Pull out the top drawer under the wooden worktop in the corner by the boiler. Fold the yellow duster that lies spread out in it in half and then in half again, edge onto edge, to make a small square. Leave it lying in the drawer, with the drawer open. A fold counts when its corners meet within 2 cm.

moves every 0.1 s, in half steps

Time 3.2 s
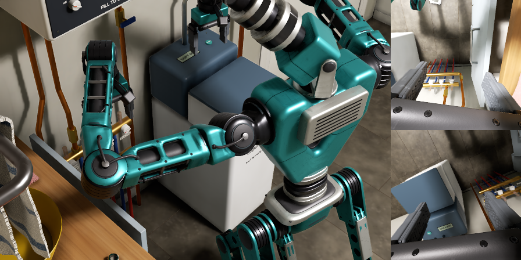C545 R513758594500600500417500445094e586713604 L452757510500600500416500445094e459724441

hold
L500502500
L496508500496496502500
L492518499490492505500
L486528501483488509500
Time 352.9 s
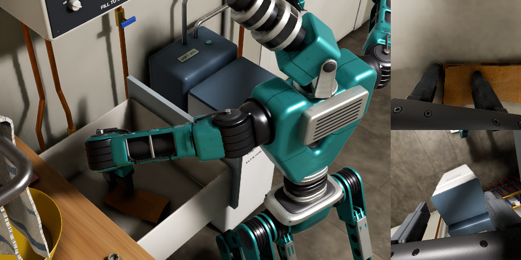C545 R568758603500600500417500445094e640718611 L448851531508600495584491446056e452749478

L502504498500500500497
L506504496
L506504496500500500497
L506504496
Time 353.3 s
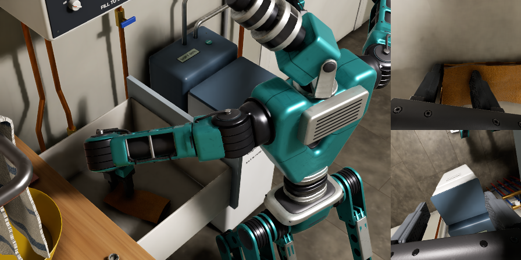C545 R568758603500600500417500445094e640718611 L449851531508600495584490446050e452749478

L504502496504500504497
L504502496505500508500
L504502496505500508497
L504504496503500508500
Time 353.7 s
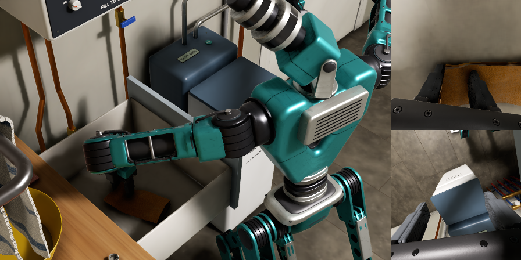C545 R568758603500600500417500445094e640718611 L450850530504600498584495446044e452748476

L502504496505500508497
L504502496505500508500
L502504496505500508497
L504504496505500508500
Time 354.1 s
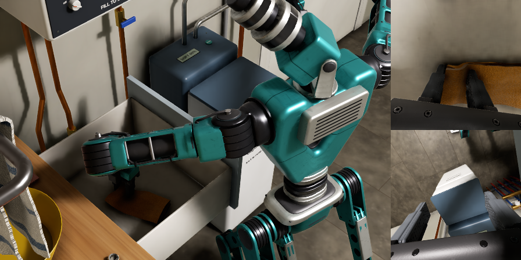C545 R568758603500600500417500445094e640718611 L450850530498600502584503446038e452747473

L502504496505500510497
L504504496505500510500
L502504496505500508497
L504506496506500506500
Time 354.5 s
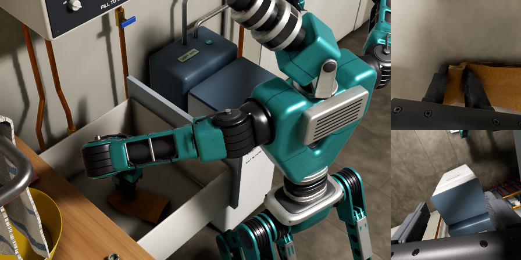C545 R568758603500600500417500445094e640718611 L451849530492600505584510446032e452747471

L502506498504500504497
hold
hold
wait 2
L496504500500500502504
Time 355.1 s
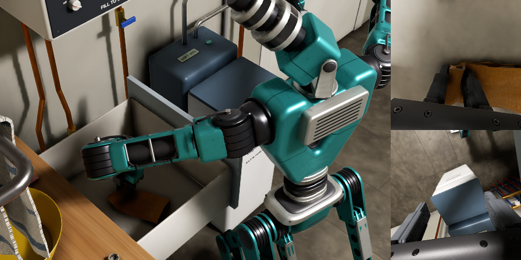C545 R568758603500600500417500445094e640718611 L451849529490599507583512446029e452747470

L496504500502500504508
L494504502
L496504500502500502504
hold
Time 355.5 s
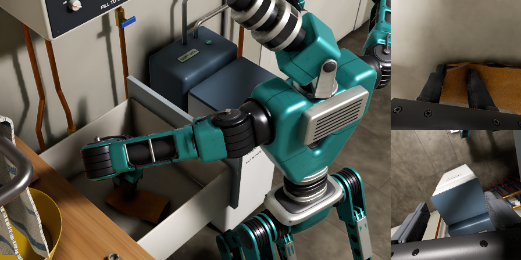C545 R568758603500600500417500445094e640718611 L450849530488599508583515446041e452747470

L496506500498500500503
L496506500498500498500
L496506500498500496503
L494506502
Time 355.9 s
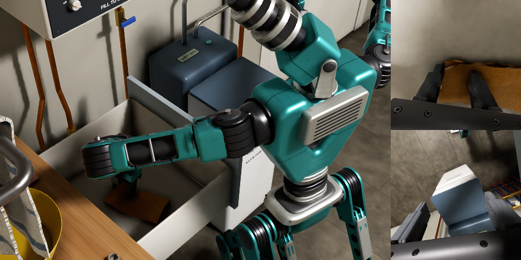C545 R568758603500600500417500445094e640718611 L450849530490599507583512446047e452747471

L496506502498500498500
hold
hold
L496504500500500502500
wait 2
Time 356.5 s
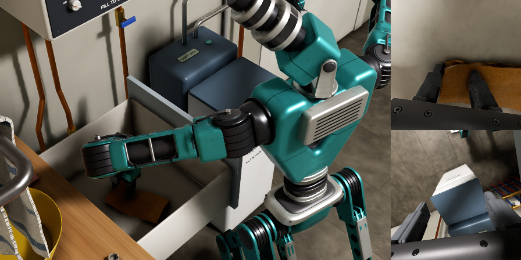C545 R568758603500600500417500445094e640718611 L450849531491599506584510446047e452747471

hold
L500504500502500504497
L500504498504500504500
L502504498504500506500
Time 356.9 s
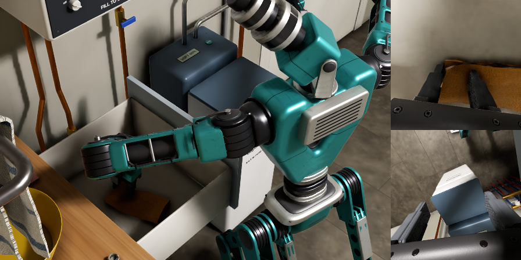C545 R568758603500600500417500445094e640718611 L450849530490599507583513446044e452747471

L502504496504500506497
L504504496
L504506494502500502497
L506506494
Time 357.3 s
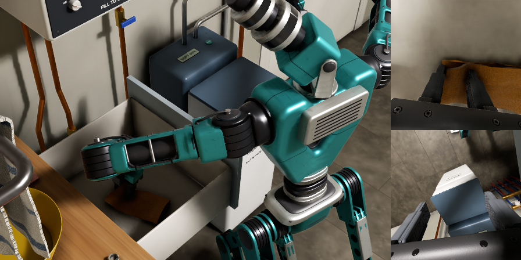C545 R568758603500600500417500445094e640718611 L451849530487599509583516446037e452747470

L506506494500500502497
L507506492
L507504492500500500497
L507506492
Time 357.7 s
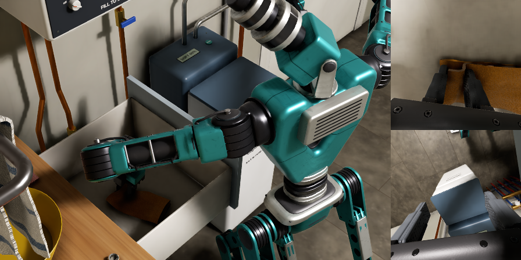C545 R568758603500600500417500445094e640718611 L452849529486599509583516446031e452747469

L504506494498500500497
L504504496
L502504496500500500497e498494506
Le498494504
